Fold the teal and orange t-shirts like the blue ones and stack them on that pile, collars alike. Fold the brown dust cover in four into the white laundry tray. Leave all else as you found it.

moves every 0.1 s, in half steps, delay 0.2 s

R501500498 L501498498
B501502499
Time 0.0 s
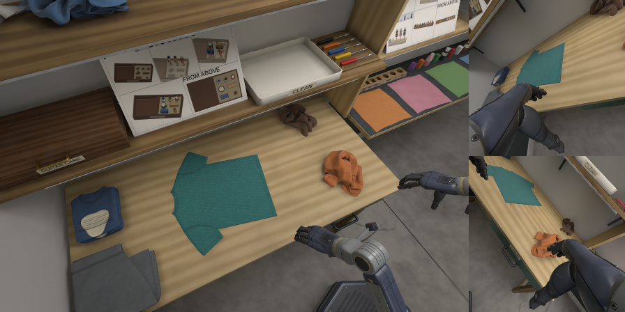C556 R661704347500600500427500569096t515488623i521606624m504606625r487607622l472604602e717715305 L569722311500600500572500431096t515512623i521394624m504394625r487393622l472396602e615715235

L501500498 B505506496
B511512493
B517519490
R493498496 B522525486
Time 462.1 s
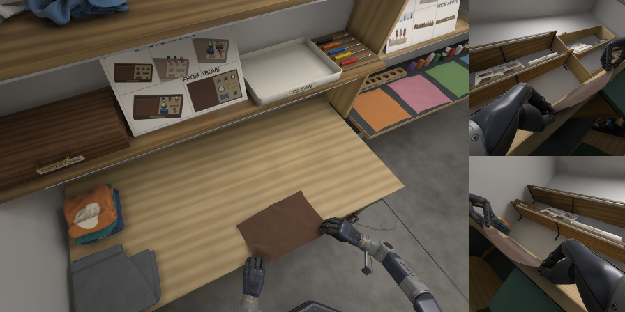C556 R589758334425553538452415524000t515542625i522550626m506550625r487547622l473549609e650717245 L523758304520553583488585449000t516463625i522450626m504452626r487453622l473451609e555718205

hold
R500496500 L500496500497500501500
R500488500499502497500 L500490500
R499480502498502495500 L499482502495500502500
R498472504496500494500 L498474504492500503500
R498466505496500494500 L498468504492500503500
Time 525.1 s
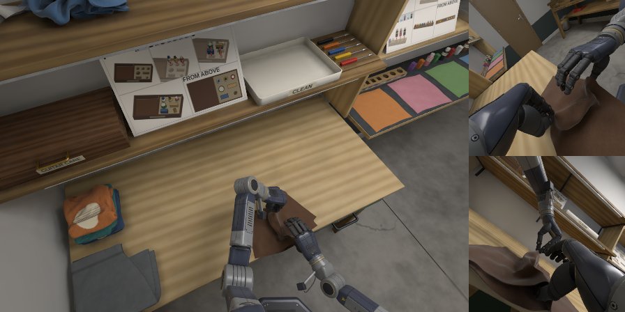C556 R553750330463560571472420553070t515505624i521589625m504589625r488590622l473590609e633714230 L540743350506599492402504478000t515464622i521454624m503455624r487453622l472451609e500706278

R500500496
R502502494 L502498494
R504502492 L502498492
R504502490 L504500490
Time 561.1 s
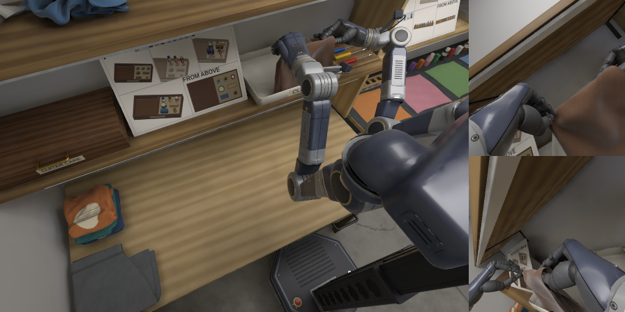C556 R572616446412515454452477584000t515535624i521548625m505547626r488547621l472603603e623660385 L540615431482567572521574436000t516462622i522452625m503454625r487453622l472451609e552669340

hold
hold
hold
hold
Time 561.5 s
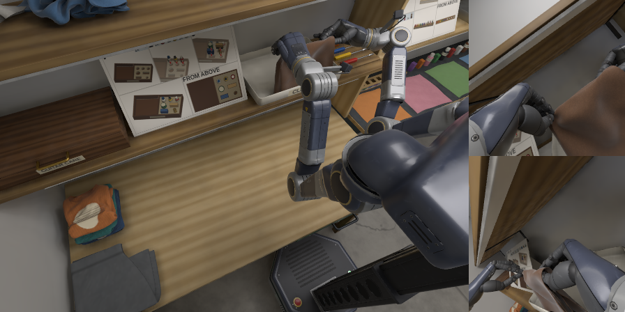C556 R572616446413515454452476584000t515535624i521548625m505547626r488547621l472603603e623660385 L540615431482567572521574436000t516462622i522452625m503454625r487453622l472451609e552669340

hold
hold
hold
hold
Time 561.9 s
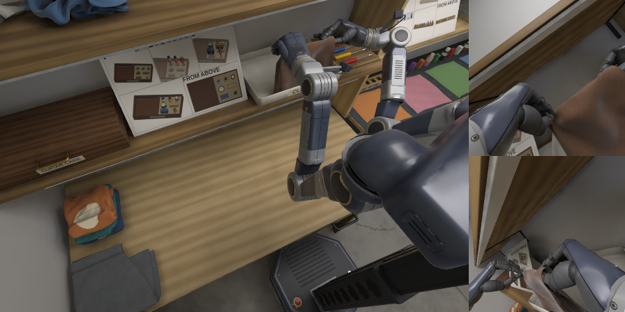C556 R572616446413515454452476584000t515535624i521548625m505547626r488547621l472603603e623660385 L540615431482567572521574436000t516462622i522452625m503454625r487453622l472451609e552669340

hold
R502494495 L502492495504500502500
R505490489 L503486493505500502500
R507484484 L505478489508500501500
R509484480498500499500 L507474485510500502500
R512488475 L508474482509500504500
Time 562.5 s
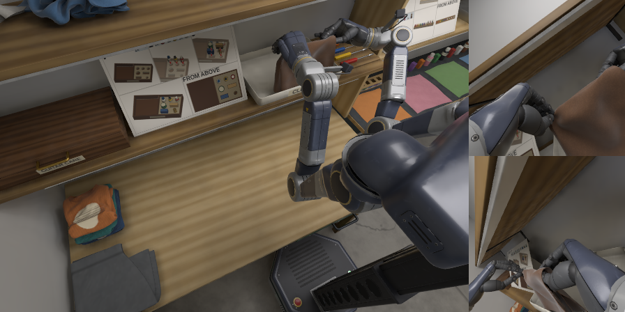C556 R573614445412516454452476584000t515535624i521548625m505547626r488547621l472603603e623660385 L540613430482565574520576438000t516462622i522452625m503454625r487453622l472451609e553669339

R513492471 L509478480509500504500
R516494465 L511484476510500502500
R516498461 L513492471508500501500
R514498465 L517496464505500502500
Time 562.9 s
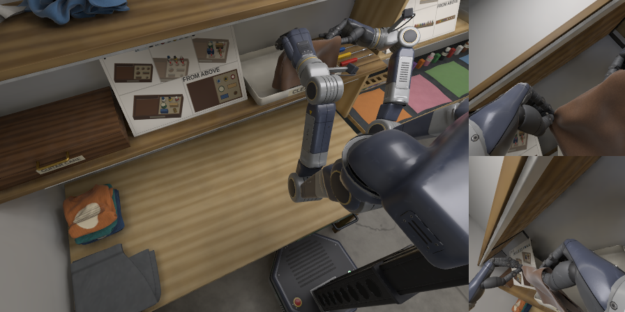C556 R575612440412516454452477585000t515535624i521548625m505547626r488547621l472603603e624661383 L541608427480559578518581444000t516462622i522452625m503454625r487453622l472451609e553669339

R513500471 L518496460
R508504482 L514498465502500501500
R504510491 L512502475
R501522498 L507508485496500498500
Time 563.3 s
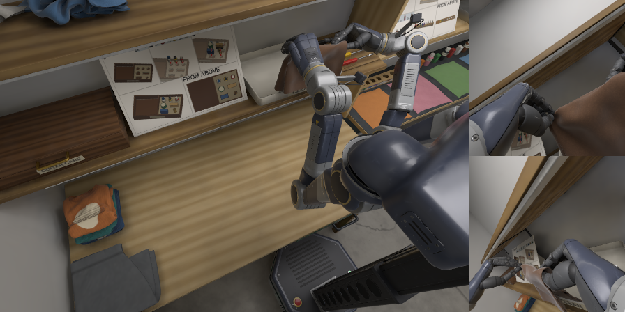C556 R578612433412516454452477585000t515535624i521548625m505547626r488547621l472603603e626664379 L545607419480556580517583447000t516462622i522452625m503454625r487453622l472451609e555671334

R500534500 L502518495491500496500
R499534502 L500528500488500497500
R499526502501500498500 L499534502488500497500
R497516507502498496500 L498526505488500497500
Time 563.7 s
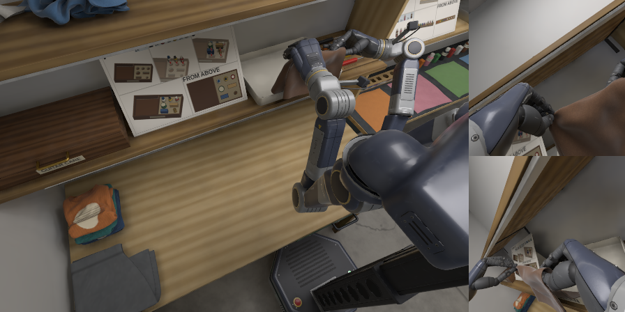C556 R578618433413516454452477585000t515535624i521548625m505547626r488547621l472603603e628666376 L546610417481559578518580443000t516462622i522452625m503454625r487453622l472451609e556672332

R493512515 L496518509489500495500
R489508524501498498500 L492512518491500496500
R487508529502498496500 L486510526490500498500
R485508533502498496500 L485508533490500498500
